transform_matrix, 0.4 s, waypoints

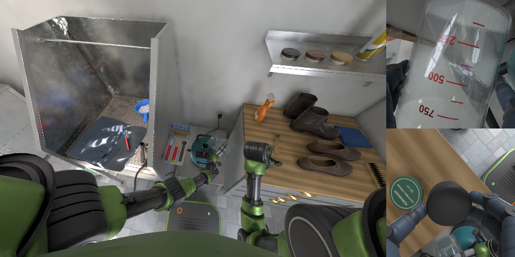R 366 -326 986, -11 -27 -96, -74 66 -10, 52, tips 0 -37 145, 12 32 146, -12 30 146. L 569 -152 777, 89 -44 7, 30 48 -82, 113, tips 0 67 147, 12 -60 149, -12 -67 148. Base. Head 5 55. Camera 105 5 1650, 57 5 -82, 9 -100 0
right matrix: -0.661 -0.742 -0.112 0.366 -0.698 0.663 -0.272 -0.326 0.276 -0.102 -0.956 0.986; gripper: 0.052; thumb: 0.000 -0.037 0.145; index: 0.012 0.032 0.146; middle: -0.012 0.030 0.146
left matrix: -0.332 0.300 0.895 0.569 -0.755 0.485 -0.442 -0.152 -0.566 -0.822 0.065 0.777; gripper: 0.113; thumb: 0.000 0.067 0.147; index: 0.012 -0.060 0.149; middle: -0.012 -0.067 0.148
base: 0.000 0.000 0.000
head: 0.086 0.960

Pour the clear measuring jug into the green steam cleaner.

right matrix: -0.661 -0.742 -0.111 0.366 -0.697 0.663 -0.274 -0.326 0.277 -0.103 -0.955 0.986; gripper: 0.037; thumb: 0.000 -0.011 0.139; index: 0.012 0.007 0.140; middle: -0.012 0.007 0.139
left matrix: -0.336 0.293 0.895 0.569 -0.788 0.434 -0.438 -0.152 -0.517 -0.852 0.085 0.777; gripper: 0.099; thumb: 0.000 0.043 0.152; index: 0.012 -0.030 0.150; middle: -0.012 -0.056 0.151
base: 0.000 0.001 0.000
head: 0.084 0.960
